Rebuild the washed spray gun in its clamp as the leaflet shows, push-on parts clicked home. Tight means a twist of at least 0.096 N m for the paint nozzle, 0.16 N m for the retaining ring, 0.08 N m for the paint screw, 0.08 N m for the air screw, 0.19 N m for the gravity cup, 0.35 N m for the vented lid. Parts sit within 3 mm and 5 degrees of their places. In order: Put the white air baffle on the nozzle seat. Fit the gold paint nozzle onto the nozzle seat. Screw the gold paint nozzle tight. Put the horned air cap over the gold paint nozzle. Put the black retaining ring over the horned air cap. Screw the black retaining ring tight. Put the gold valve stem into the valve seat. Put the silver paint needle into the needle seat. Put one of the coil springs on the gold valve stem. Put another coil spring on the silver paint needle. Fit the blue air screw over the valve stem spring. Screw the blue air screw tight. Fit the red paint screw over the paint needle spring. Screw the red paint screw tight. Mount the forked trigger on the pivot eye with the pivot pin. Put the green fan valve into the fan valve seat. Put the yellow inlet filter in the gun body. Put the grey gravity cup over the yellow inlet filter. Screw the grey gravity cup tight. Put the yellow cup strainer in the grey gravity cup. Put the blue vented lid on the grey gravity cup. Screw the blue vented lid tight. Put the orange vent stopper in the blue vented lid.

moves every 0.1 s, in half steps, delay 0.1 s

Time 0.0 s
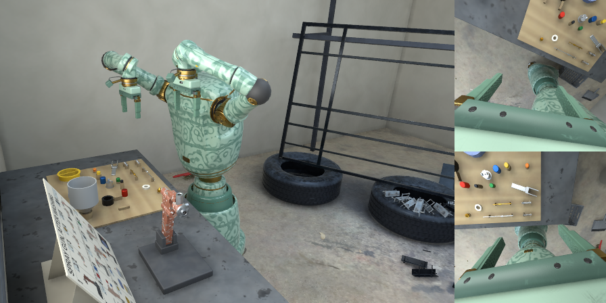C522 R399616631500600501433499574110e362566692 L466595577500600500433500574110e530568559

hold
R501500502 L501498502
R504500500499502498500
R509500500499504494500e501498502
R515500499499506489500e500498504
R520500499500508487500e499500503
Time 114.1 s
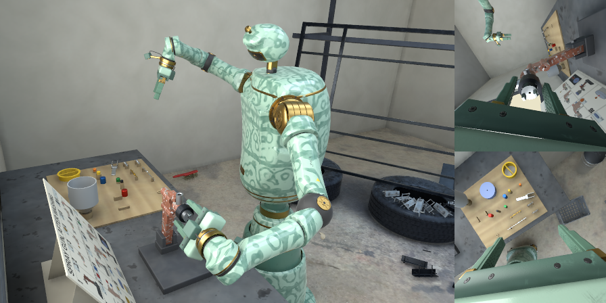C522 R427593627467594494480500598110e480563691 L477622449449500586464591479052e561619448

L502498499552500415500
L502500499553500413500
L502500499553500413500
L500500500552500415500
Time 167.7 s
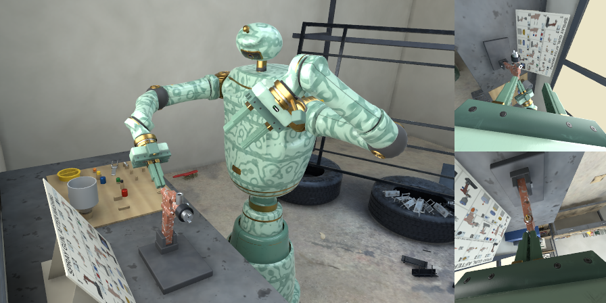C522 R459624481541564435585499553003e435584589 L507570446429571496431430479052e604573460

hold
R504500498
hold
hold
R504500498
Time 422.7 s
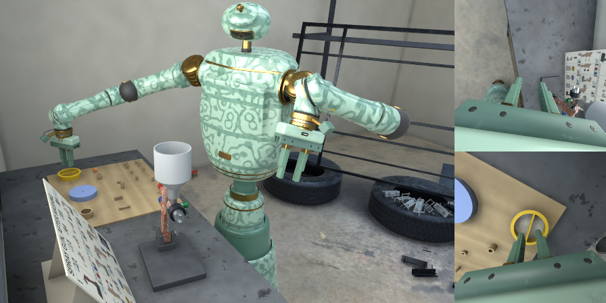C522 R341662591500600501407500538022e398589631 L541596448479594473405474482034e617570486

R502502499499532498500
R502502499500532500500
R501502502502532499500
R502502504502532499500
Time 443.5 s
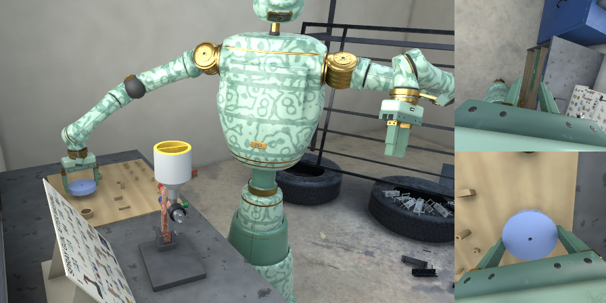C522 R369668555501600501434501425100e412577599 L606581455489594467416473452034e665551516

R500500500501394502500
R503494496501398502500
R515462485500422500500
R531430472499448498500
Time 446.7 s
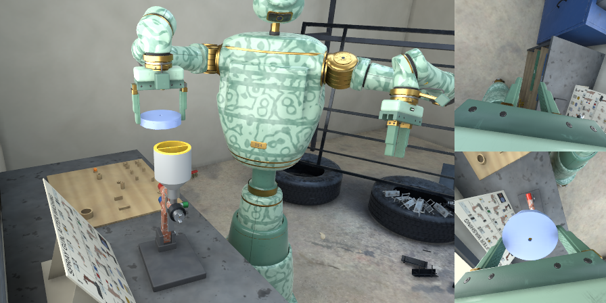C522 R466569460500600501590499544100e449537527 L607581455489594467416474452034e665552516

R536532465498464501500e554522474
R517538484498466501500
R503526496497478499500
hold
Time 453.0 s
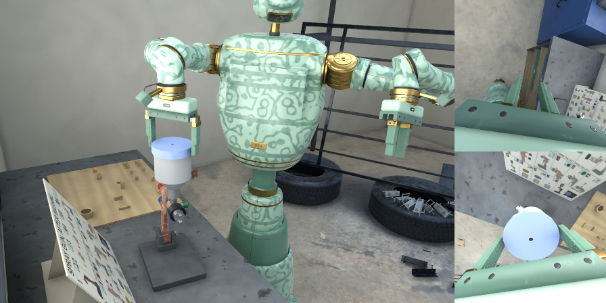C522 R471584454501600501402501519110e454536524 L607581455489594467416473452034e665552516

R501500502498398501500
R501498502498396501500
R501500502498396501500
R500500500500396500500
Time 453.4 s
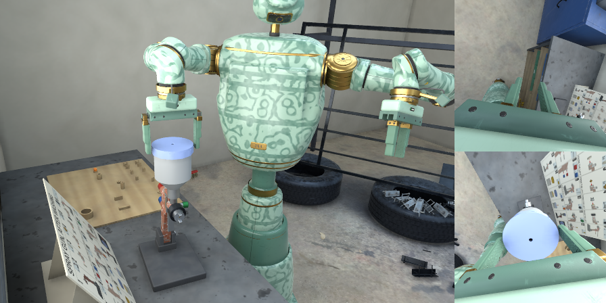C522 R471584454501600500418501443110e454539524 L607581455489594467416473452034e665552516

R498500501500396500500
R501500502498396501500
R501500502498398501500
R499500503498396501500
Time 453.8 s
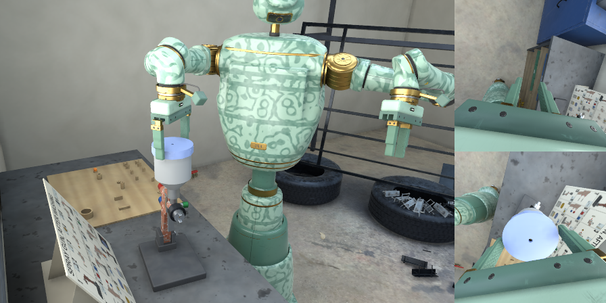C522 R471584454501600501482501402110e455542524 L607581455489594467416473452034e665552516

R501500502498396501500
R500500500498396501500
R500500500498396501500
R501500502500396500500e506508499
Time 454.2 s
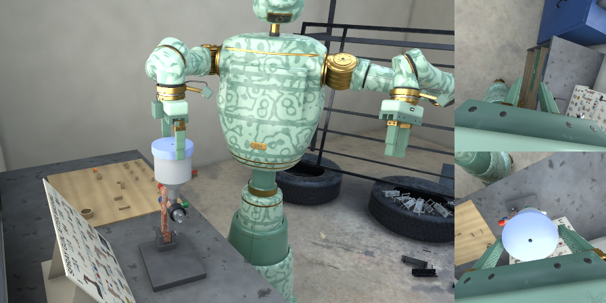C522 R471584454501600500559500419110e455546523 L607581455489594467416473452034e665552516

R499500503500396500500
R498498501497404499500
R500500500498442501500
R500500500500480500500
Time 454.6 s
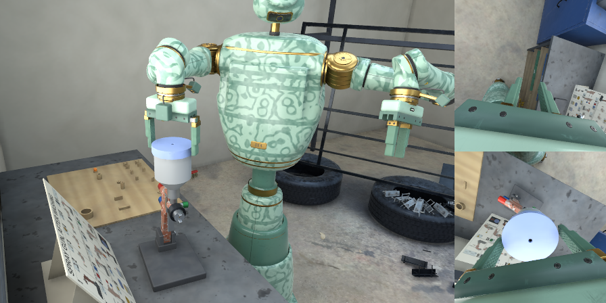C522 R471584454501600500596500471110e456548523 L606581455489594467416473452034e665552516

R501500502500498500500
R501498502500500500496
hold
R500498500500500500496
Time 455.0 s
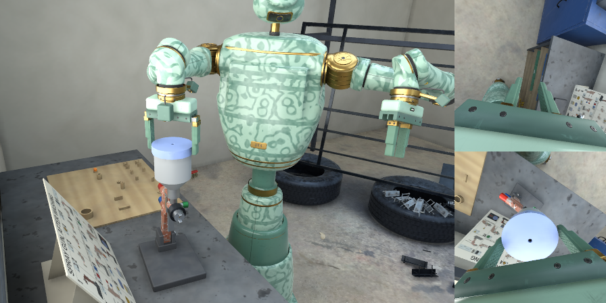C522 R471584454501600501596500473106e457548523 L607581455489594467416473452034e665552516

hold
R501500502500500500496
hold
R501500502500508500496
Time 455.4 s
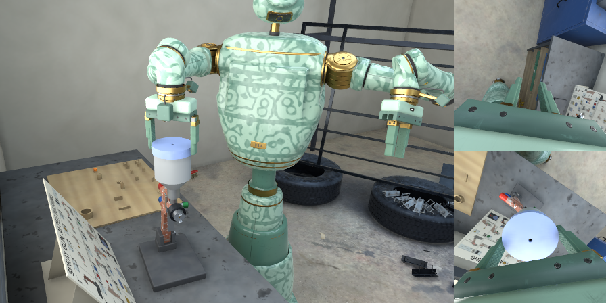C522 R471584454500600501596500473100e457547523 L606581454489594467416473452034e665552516

R501500502500546500500
R501500502500586500496
R501500502500604500500
R501500502502606499500
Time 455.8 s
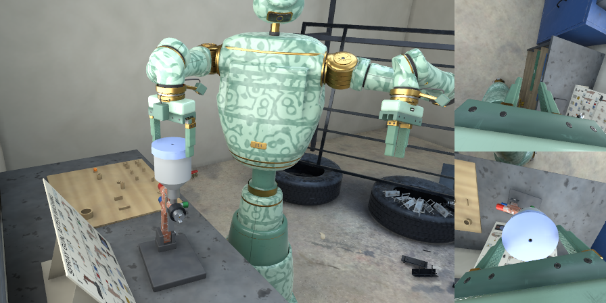C522 R471585454500600500568500427100e455546523 L606581454489594467416473452034e665552516

R501498502502608499500
R503498501502608499500
R503498501502606499500
R501498502502606499500
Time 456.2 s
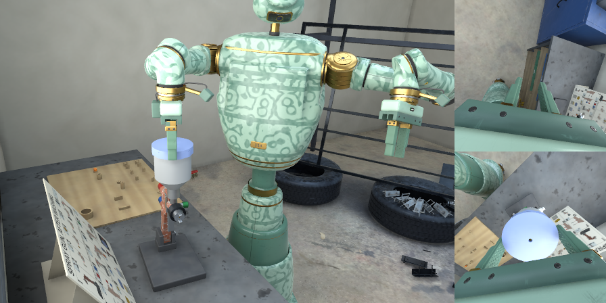C522 R471585454500600500493500400100e454543524 L606581455489594467416473452034e665552516

R501498502502606499500
R503498501504606498500
R503498501504608498500e506476499
R503498501503608496500
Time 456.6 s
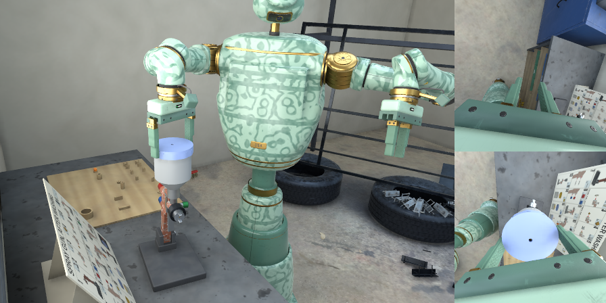C522 R471585454500600500422499437100e454539524 L606581455489594467416473452034e665552516

R503498501503606496500
R503496501503606496500
R503496501502606495500
R503496501500608496500
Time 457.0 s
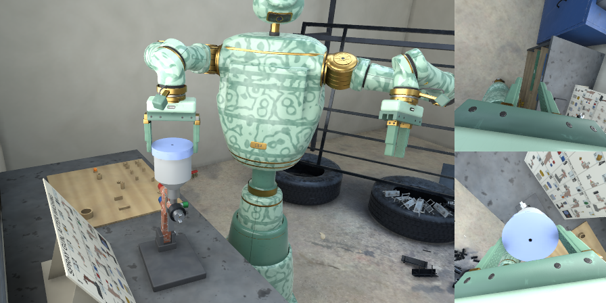C522 R471585454499600501401499513100e454536524 L606581455489594467416473452034e665552516

R503496501500608496500
R503496501500606496500
R503496501499606498500e502478504
R504496500499608498500
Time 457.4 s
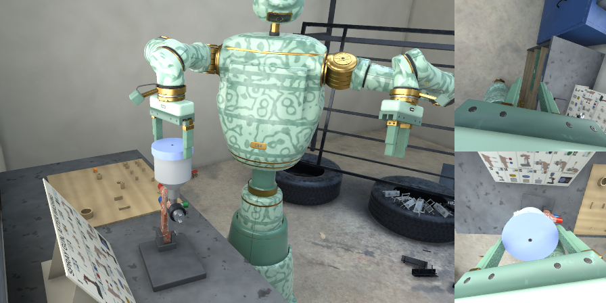C522 R471585454500600501442499581100e455532525 L606581454489594467416473452034e665552516

R504496500499608498500
R504496498499602498500
R502496499499564498500
R499498498500528500500
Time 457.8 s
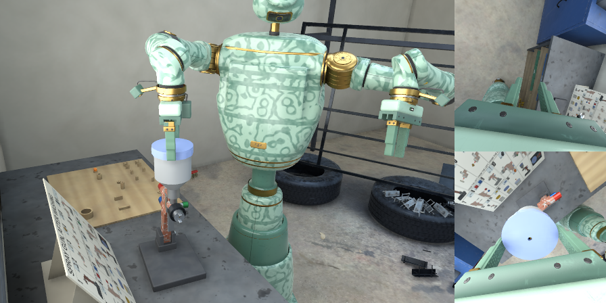C522 R471585455501600501502499600101e456529525 L607581455489594467416473452034e665552516

hold
hold
R500498500498502501510
hold
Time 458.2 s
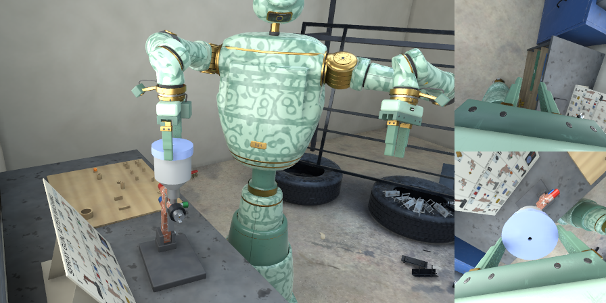C522 R471585455501600501505499600100e456529525 L607581455489594467416473452034e665552516

R500500500
R498500501500502500500
R498500501
hold
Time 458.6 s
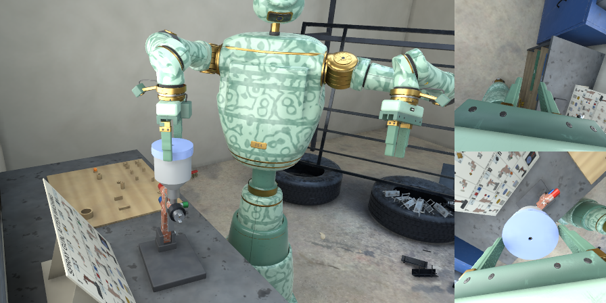C522 R471585454501600501506499600110e456529525 L607581455489594467416473452034e665552516

hold
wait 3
R499500503
hold
R499498503
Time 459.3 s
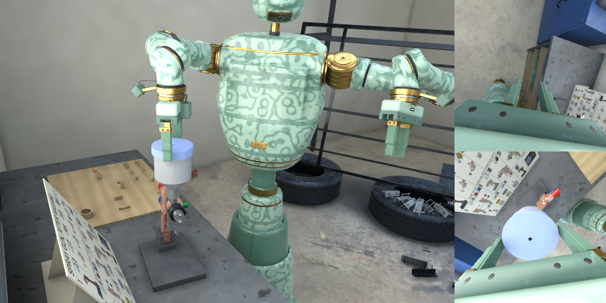C522 R471585454501600501506499600110e455529525 L607581455489594467416473452034e665552516

hold
hold
R501490502500484500500
R501478502500468500500
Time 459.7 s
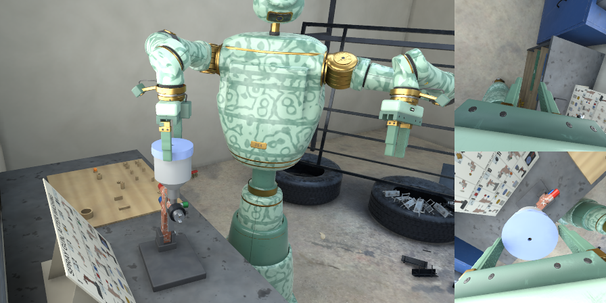C522 R471584455501600501502499600110e455529525 L607581455489594467416473452034e665552516

R498470501498464501500
R498468501498466501500
R499478503500480500500
R501492502
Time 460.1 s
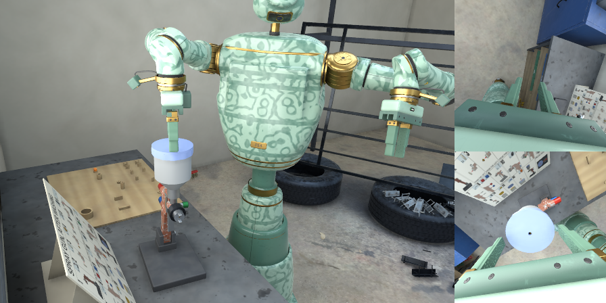C522 R471579455501600500479500598110e455527526 L607581455489594467416473452034e665552516

hold
R500500500500500500500
hold
R506494503501498497460
R529462512502492490460
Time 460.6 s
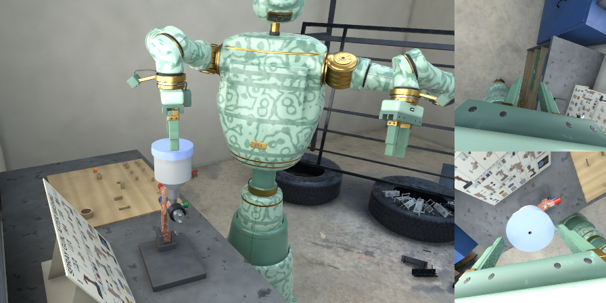C522 R471579455501600501478500598110e456527526 L607581455489594467416473452034e665552516

R553430519503488480460e505486502
R569420524502484474479e504492500
R578426524503484471500e512492498
R580440523502484470500e509494500
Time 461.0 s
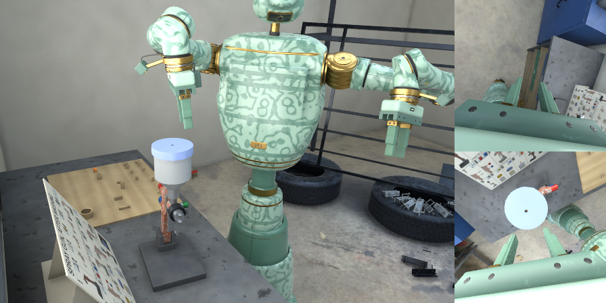C522 R483564458516599502469503595050e457524526 L607581455489594467416473452034e665551516

R578456522498484467500e495510498
R569476522494486467500e474522502
R554494525492488468500e457532509
R534518534488488468500e431556519
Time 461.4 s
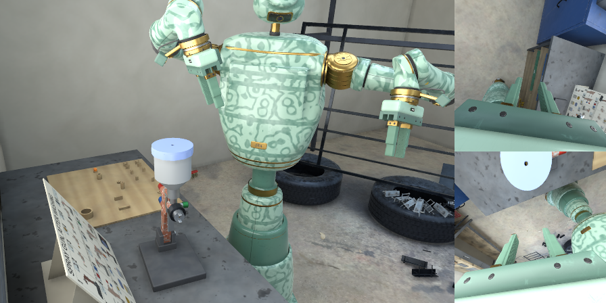C522 R500556463538592503461513591050e453528527 L607581454489594467416473452034e665552516

R513542541484490470500
R485560549482492475500
R466570555481492481500
R453572557482492487500
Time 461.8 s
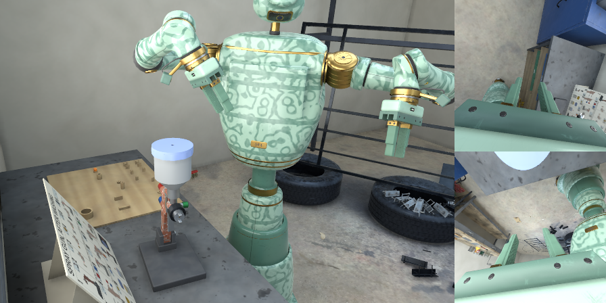C522 R501566472556583495458533585050e433546537 L607581455489594467416473452034e666551516

R445572559483492493500
R442570561485492497500
R440566561484492500500
R437564561485490501500
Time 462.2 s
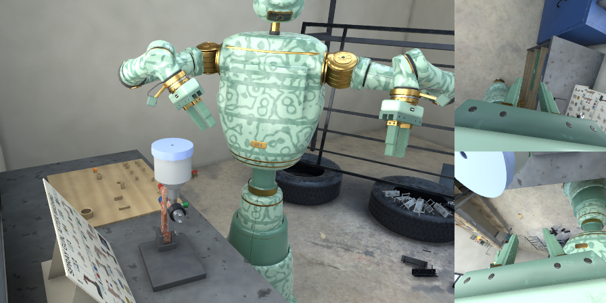C522 R489581485560579488456546577050e419559555 L607581455489594467416473452034e666551516

R435564562486490503500
R436560563487490505500
R437558565488490507500
R437556565486490508500
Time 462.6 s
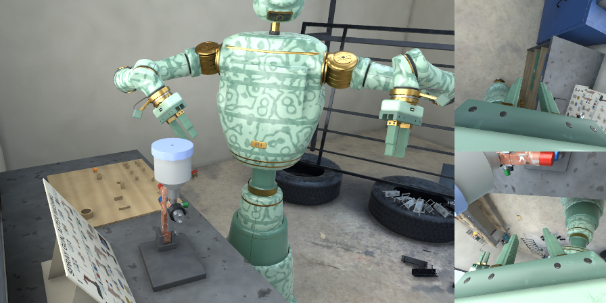C522 R475595499560578483449553568050e411565576 L606581455489594467416473452034e666551516

R435554566486492508500
R434552567489492508500
R433550570490490510500
R435548569490488510500
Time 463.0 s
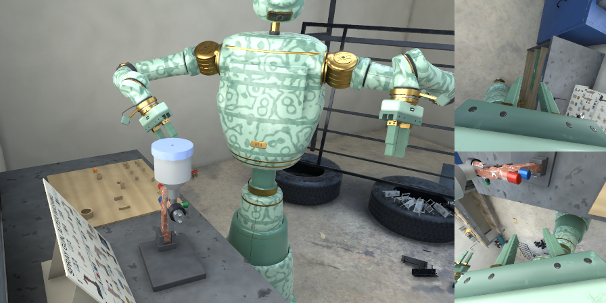C522 R461606513556580478442557559050e408561597 L606581455489594467416473452034e666551516

R436546571490488512500
R434544571490490512500
R432544572490490512500
R433542574493488513500
